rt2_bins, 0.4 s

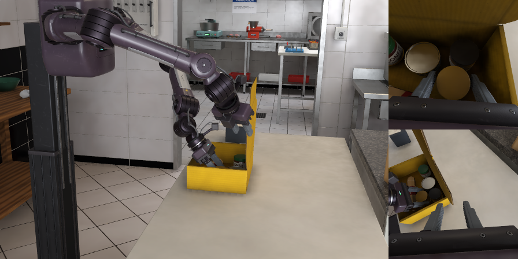R 671 -241 250, 27 63 -73, 91 -40 -1, 38. L 584 -69 43, 64 0 -77, 0 -100 0, 67. Base. Camera 795 -1591 627, -19 94 -27, 98 20 1

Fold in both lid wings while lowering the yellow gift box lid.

0 128 128 128 128 128 128 168 128 128 132 128 128 128 88 128 128 128
